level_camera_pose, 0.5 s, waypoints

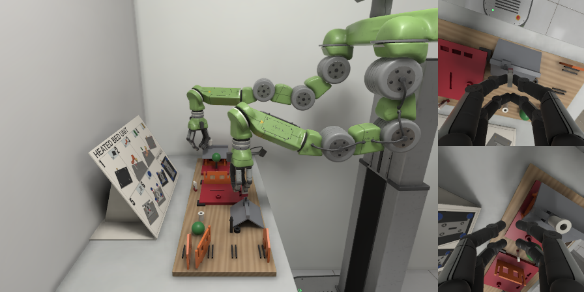R -104 439 1266, 0 100 0, 88 0 48, 16, tips 18 -16 147, 18 16 146, -18 15 146, -18 -15 146. L 71 446 843, 0 100 -1, 24 -1 -97, 0, tips 18 6 146, 18 -10 146, -18 -6 145, -18 4 145. Base. Camera 582, 0 33 95, 100 1 0
R474610567500600500588500548016t500500500i500500500m500500500r500500500 L518611461500600499524499403000t500500500i500500500m500500500r500500500 B500500500

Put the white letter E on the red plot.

L520611491500600500584500446000t500478486i500533480m500529481r500471480
